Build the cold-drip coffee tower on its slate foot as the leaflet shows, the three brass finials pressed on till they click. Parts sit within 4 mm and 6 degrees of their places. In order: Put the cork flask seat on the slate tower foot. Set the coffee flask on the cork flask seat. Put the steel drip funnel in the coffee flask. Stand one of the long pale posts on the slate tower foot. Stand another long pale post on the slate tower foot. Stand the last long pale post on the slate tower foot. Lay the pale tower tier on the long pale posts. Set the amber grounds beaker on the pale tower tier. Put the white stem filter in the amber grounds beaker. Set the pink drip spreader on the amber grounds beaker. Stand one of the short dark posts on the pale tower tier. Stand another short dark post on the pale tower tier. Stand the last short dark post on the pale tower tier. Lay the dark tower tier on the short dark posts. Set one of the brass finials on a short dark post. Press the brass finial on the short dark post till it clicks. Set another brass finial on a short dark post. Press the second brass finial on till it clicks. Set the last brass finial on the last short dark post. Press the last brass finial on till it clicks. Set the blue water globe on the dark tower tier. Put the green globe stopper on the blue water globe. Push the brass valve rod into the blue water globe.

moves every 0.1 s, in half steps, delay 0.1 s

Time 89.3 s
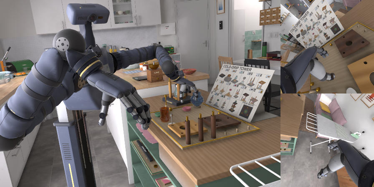C514 R488549378500600500597500474096t515488623i521606624m504606625r487607622l472604602e406555390 L564590546501600501406501467068t515495624i523412625m506412625r490460566l478461560e531525618

L497536403498506501500
L496538409499506498500
L497538422499506498500
L498536439e517518436
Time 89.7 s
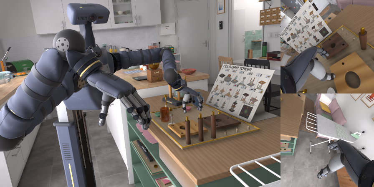C514 R488550378500600500597500474096t515488623i521606624m504606625r487607622l472604602e406555390 L564599525501600501404501471068t515495624i523412625m506412625r490460566l478461560e541529598

L499530462
L499522480
L499514493
hold
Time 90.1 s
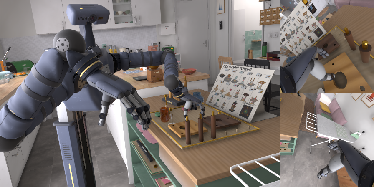C514 R488550378500600500597500474096t515488623i521606624m504606625r487607622l472604602e406555389 L564605517500600501404501472068t515495624i523412625m506412625r490460566l478461560e543533587

hold
hold
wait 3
L501504502
L501512502
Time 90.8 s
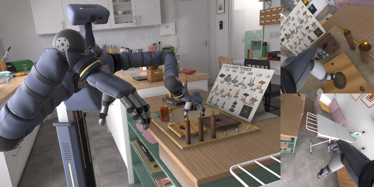C514 R488549378500600500597500474096t515488623i521606624m504606625r487607622l472604602e406555389 L564605517501600501404501472068t515495624i523412625m506412625r490460566l478461560e543533587

L501524502
L500534500498500501500
L500538500
L502536499
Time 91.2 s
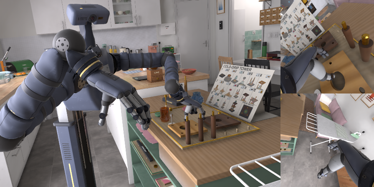C514 R488550378500600500597500474096t515488623i521606624m504606625r487607622l472604602e406555389 L564611517500600500404500472068t515495624i523412625m506412625r490460566l478461560e543536587

L500528500
L500516500
hold
L500502500
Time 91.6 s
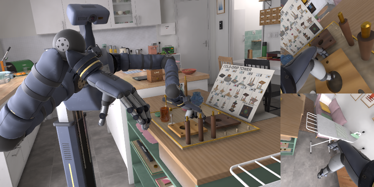C514 R488550378500600500597500474096t515488623i521606624m504606625r487607622l472604602e406555389 L564616517500600500404500472068t515495624i523412625m506412625r490460566l478461560e543540586

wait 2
Lt500494500i500504500m500504500
Lt500493500i500505500m500505500
Li500505500m500505500
Lt500495500i500505500m500505500
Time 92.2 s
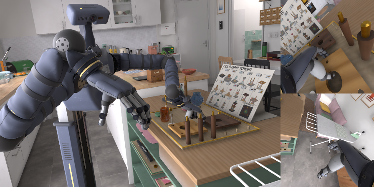C514 R488550378500600500597500474096t515488623i521606624m504606625r487607622l472604602e406555389 L564616517500600500404500472060t515491624i523415625m506415625r490460566l478461560e543540586

Lt499495500i500505500m500505500
Lt499500500i500505500m500505500
Lt500497500i500501500m500501500
Lt501490500i500503500m500503500r500500498l501499498
Lt501483498i500505499m500505499r500500497
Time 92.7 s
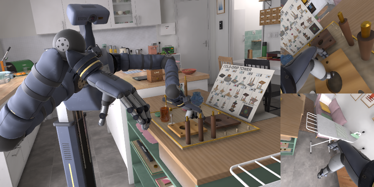C514 R488549378500600500597500474096t515488623i521606624m504606625r487607622l472604602e406555389 L564616517500600500404500472054t515489624i524420626m506420625r490460566l478461560e543540586

Lt501483498i499507499m500506499l501500497
L500498500t501483498i499509499m500509498r500500497l501500497
L500488500r500500497
L500476503r500500497l500500498e501478504
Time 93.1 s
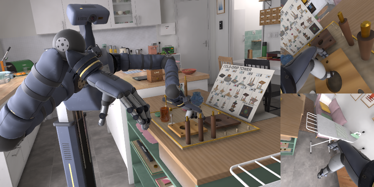C514 R488550378500600500597500474096t515488623i521606624m504606625r487607622l472604602e406555389 L564616517500600500404500472052t515486624i523419625m507419625r490460563l479461557e543540586

L501456507r500500497l500500498
L500438513
L503426531r500499497l500499498
L507420552
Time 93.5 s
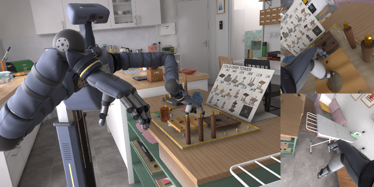C514 R488550378500600500597500474096t515488623i521606624m504606625r487607622l472604602e406555390 L564607519500600500404500472052t515487624i523420625m507420625r490460559l479460554e543535589

L510428570e476454577
L510438583501498502500r500499499l500499498e469460584
L511448590501496502500e461472588
L513454593e453478590
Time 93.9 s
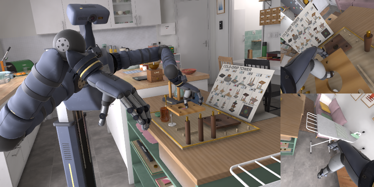C514 R488550378500600500597500474096t515488623i521606624m504606625r487607622l472604602e406555389 L566592533500600500404500471052t515487624i523420625m507420625r490459557l478459552e538526605

L513460596500498500500r500499499e444484592
L512466597500496500500
L511470600
L513474602501496502500
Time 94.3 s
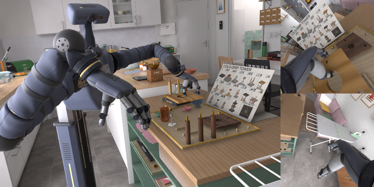C514 R488550378500600500597500474096t515488623i521606624m504606625r487607622l472604602e406555390 L569583554500600500405500469052t515487624i523420625m507420625r490458556l478459551e526523624

L513476602501496502500
L514478601500496500500
L514480601500496500500
L513482602500494500500
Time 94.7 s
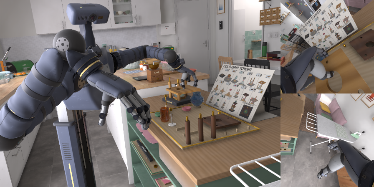C514 R488549378500600500597500474096t515488623i521606624m504606625r487607622l472604602e406555390 L571578576500600500406500467052t515487624i523420625m507420625r490458556l478459551e510525640

L513484602
L513486602500496500500
L514484603502494499500
L514486603
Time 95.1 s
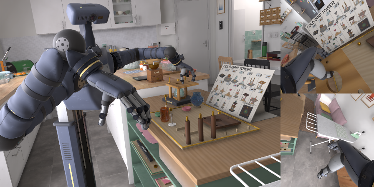C514 R488549378500600500597500474096t515488623i521606624m504606625r487607622l472604602e406555390 L574575598500600500407500464052t515487624i523420625m507420625r490458556l478459551e495529649

L513488602501496502500
L513488602501496502500
L514488603500496500500
L513488602500496500500e471512506
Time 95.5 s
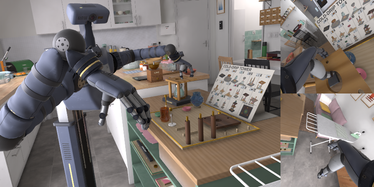C514 R488549378500600500597500474096t515488623i521606624m504606625r487607622l472604602e406555390 L577572621500600501408500461052t515487624i523420625m507420625r490458556l478459551e485531652

L513490602500496500500e477512504
L514492603e483508501
L513494602502496499500e490504501
L512498597e497502500
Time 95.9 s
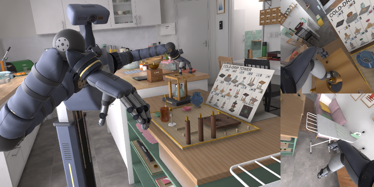C514 R488549378500600500597500474096t515488623i521606624m504606625r487607622l472604602e406555389 L580570643500600500409500459052t515487624i523420625m507420625r490458556l478459551e480533653

L511504585500498500500
L508508569
L505512546
L503512526
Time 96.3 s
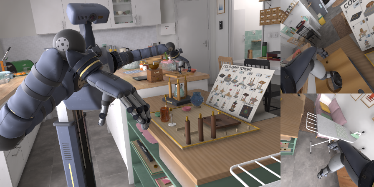C514 R488549378500600500597500474096t515488623i521606624m504606625r487607622l472604602e406555390 L582571662500600500410500457052t515487624i523420625m507420625r490458556l478459551e480533653

L501508510
hold
hold
hold
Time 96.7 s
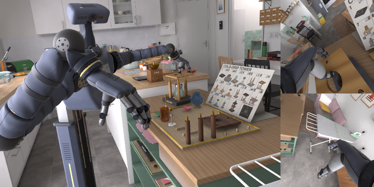C514 R488549378500600500597500474096t515488623i521606624m504606625r487607622l472604602e406555390 L582573666500600500410500457052t515487624i523420625m507420625r490458556l478459551e480533653

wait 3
L502504499500498503500
L502508499498498504500
L500508497
L500506497498500501500
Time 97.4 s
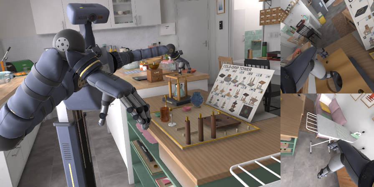C514 R488549378500600500597500474096t515488623i521606624m504606625r487607622l472604602e406555390 L582574666499600500410499456052t515487624i523420625m507420625r490458556l478459551e481533653

L500506500
L500508500
L500508500
L500508500
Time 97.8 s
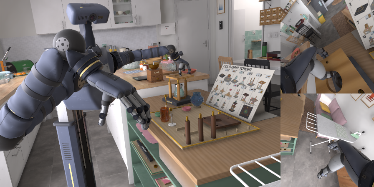C514 R488549378500600500597500474096t515488623i521606624m504606625r487607622l472604602e406555390 L582576666498600499410498456052t515487624i523420625m507420625r490458556l478459551e481533653

hold
L499500498
hold
hold
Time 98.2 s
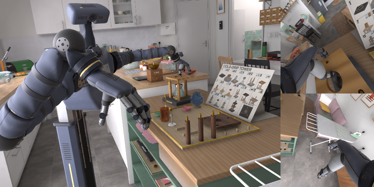C514 R488549378500600500597500474096t515488623i521606624m504606625r487607622l472604602e406555390 L582577665498600499410498456052t515487624i523420625m507420625r490458556l478459551e481533653

L500504500
L500510500
L500514500
L500516500
L499518498
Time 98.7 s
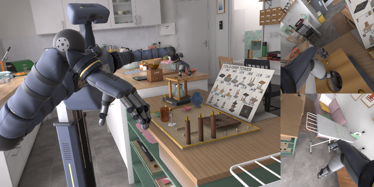C514 R488549378500600500597500474096t515488623i521606624m504606625r487607622l472604602e406555390 L583579665498600499410498456052t515487624i523420625m507420625r490458556l478459551e481533653

L499518498
L500514500
L500510500
hold
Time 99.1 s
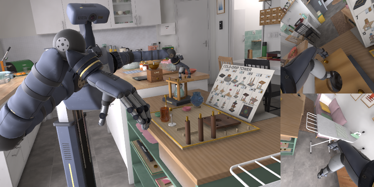C514 R488549378500600500597500474096t515488623i521606624m504606625r487607622l472604602e406555390 L582583665498600499410498456052t515487624i523420625m507420625r490458556l478459551e481533653

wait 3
Lt501491499i500504500m499504499
Lt500501500i500501500m500501500
L500498500t500502500i500498500m500499500
Lt500502500i500497500m500497500
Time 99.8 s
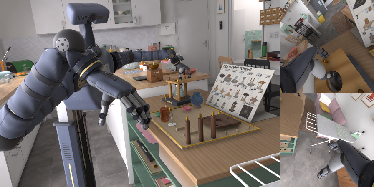C514 R488549378500600500597500474096t515488623i521606624m504606625r487607622l472604602e406555390 L582584665498600499410498456054t515488624i524420625m506420625r490458556l478459551e481533653

L500496500t500503500i500496500m500496500
Lt500505500i500495500m500494500r500501502l500501501
Lt500504500m500496500r500503503l501503503
Lr500501506l501502505
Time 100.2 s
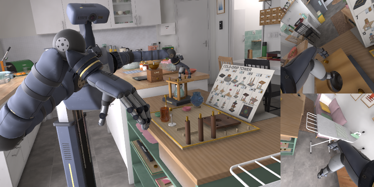C514 R488549378500600500597500474096t515488623i521606624m504606625r487607622l472604602e406555390 L582583665498600499410498456063t515492625i524414625m506414625r490459557l478459551e481533653

Lr500501504
Lr500500503
L500498500r500500502l500499503
R500494500 L500494500r500500502
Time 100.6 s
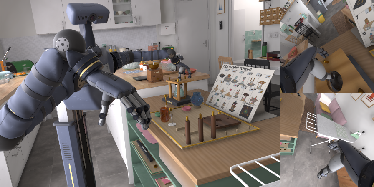C514 R488549378500600500597500474096t515488623i521606624m504606625r487607622l472604602e406555390 L582583665498600499410498456065t515494624i524413625m506413625r490460562l479461556e481533653

R500484500e500484500 L500484500r500500502l500500502e500488500
R500472500e498472501 L500472500r500500502l500500501e500474500
R500464500e498464501 L500462500l500500501e500460500
R500456500e502458499 L498456501r500500502l500500501e500458500
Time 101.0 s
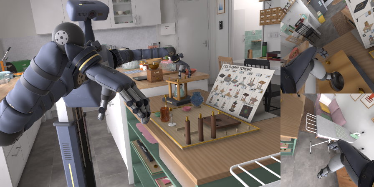C514 R488545378500600500597500474096t515488623i521606624m504606625r487607622l472604602e406551389 L583579665498600499410498456065t515494624i524413625m506413625r490460565l478460559e481530653

R499446498e503450497 L500448500e500458500
R500448500e502452499 L500448500e500456500
R500454500e500454500 L500452500e500454500
R500454500e500454500 L500454500e500454500
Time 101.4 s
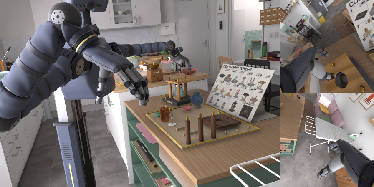C514 R488534378500600500597500474096t515488623i521606624m504606625r487607622l472604602e407541389 L583568665498600499410498456065t515494624i524413625m506413625r490460566l478461559e481521653

R500454500e500454500 L500454500e500454500
R500456500e500456500 L500456500e500454500
R500458500e498458501 L500458500e500456500
R498454501e500456500 L500454500e500456500
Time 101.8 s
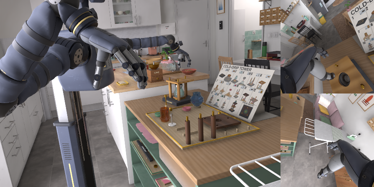C514 R488524378500600500597500474096t515488623i521606624m504606625r487607622l472604602e407531389 L582558665498600499410498456066t515494624i524413625m506413625r490460566l478461559e481511653

R498454501e500456500 L500454500e500454500
R500458500e500456500 L499458498e500454500
R499458498e500456500 L499458498e500458500
R499458498e500458500 L500458500e500458500
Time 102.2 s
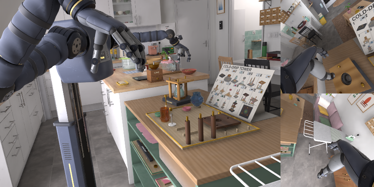C514 R488514378500600500597500474096t515488623i521606624m504606625r487607622l472604602e407521389 L582548665498600499410498456066t515494624i524413625m506413625r490460566l478461559e481501653

R500460500e500460500 L500458500e500458500
R500460500e500460500 L500460500e500460500
R500460500e500458500 L500460500e500460500
R500462500e498460501 L500462500e500460500
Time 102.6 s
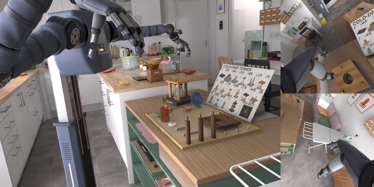C514 R488505378500600500597500474096t515488623i521606624m504606625r487607622l472604602e407512389 L582539665498600499410498456066t515494624i524413625m506413625r490460566l478461559e481492653

R500468500e497466503 L500468500e500460500
R500478500e498476504 L500478500e500468500
Le500486500
hold
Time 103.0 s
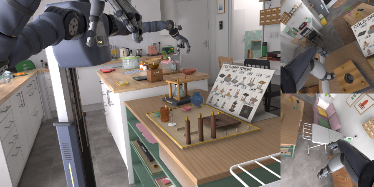C514 R488500378500600500597500474096t515488623i521606624m504606625r487607622l472604602e406505390 L582533665498600499410498456066t515494624i524413625m506413625r490460566l478461559e481484653

hold
hold
hold
L496488495
L492480488
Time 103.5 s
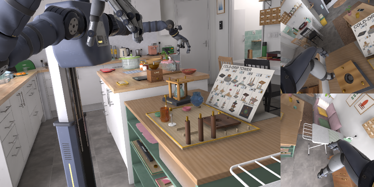C514 R488500378500600500597500474096t515488623i521606624m504606625r487607622l472604602e406505390 L583533665498600499410498456066t515494624i524413625m506413625r490460566l478461559e481483653

L483486467500502500500
L472498445500504500500
L464514426500508500500
L457526416500510500500
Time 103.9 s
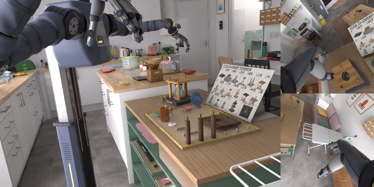C514 R488500378500600500597500474096t515488623i521606624m504606625r487607622l472604602e406505390 L579531658498600499409498458066t515494624i524413625m506413625r490460566l478461559e477485654

L456536411500512500500
L456540411498514501500
L456544411498516501500
L456546414500518500500e484506500
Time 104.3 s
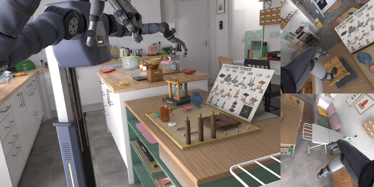C514 R488500378500600500597500474096t515488623i521606624m504606625r487607622l472604602e406505390 L570538639498600500406498466066t515494624i524413625m506413625r490460566l478461559e470486655

L456548414499518498500e487506500
L458546413497518500500e497500500
L457548416498518501500e503500500
L457550416500520500500
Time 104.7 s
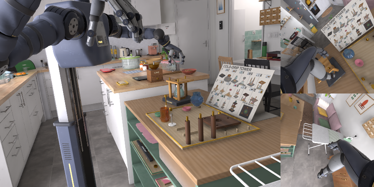C514 R488500378500600500597500474096t515488623i521606624m504606625r487607622l472604602e406505390 L560549620499600500402499478066t515494624i524413625m506413625r490460566l478461559e468486655

L457550416500520500500
L457550416500520500500
L459550417499520498500
L459552417497520500500
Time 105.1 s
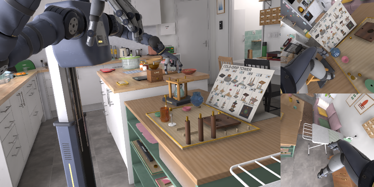C514 R488500378500600500597500474096t515488623i521606624m504606625r487607622l472604602e406505390 L551559602499600501400499493066t515494624i524413625m506413625r490460566l478461559e473485655

L459554417498518501500
L460554416500518500500e592500472
Re502500499 L460554416500516500500e589520466
L459556417500514500500
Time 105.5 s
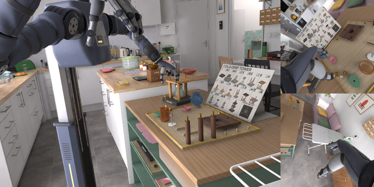C514 R488500378500600500597500474096t515488623i521606624m504606625r487607622l472604602e406505390 L543571584500600500400500508066t515494624i524413625m506413625r490460566l478461559e489484651

L453562414497514500500
L459560420497514500500
L468554438500510500500
L474548451500506500500
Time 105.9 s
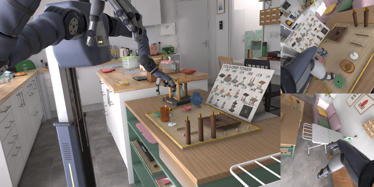C514 R488500378500600500597500474096t515488623i521606624m504606625r487607622l472604602e406505390 L534583566500600500402500518066t515494624i524413625m506413625r490460566l478461559e508494640

L484538469
L491528484
L496514495
hold
